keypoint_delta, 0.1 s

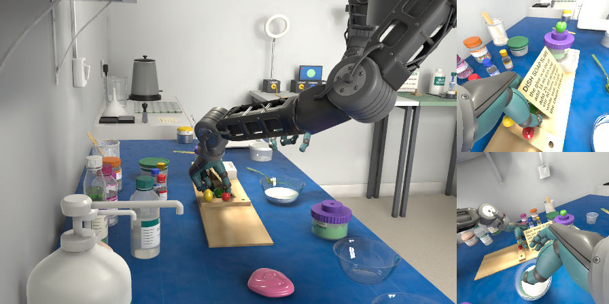R 169 291 1202, -24 65 -72, -94 2 33, 59, tips 15 10 124, 24 83 126, 6 84 125, -10 40 66. L -11 403 1155, 43 88 20, 76 -23 -61, 37, tips 15 -20 125, 23 -73 126, 6 -72 125, -10 -41 66. Base. Camera 433, 1 25 97, 100 -3 0

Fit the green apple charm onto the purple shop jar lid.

R500500500496500501504500498t500500500i500501500m500500500r500501499 L500501500493501506509497493t500493500i500506500m500504500r500501500
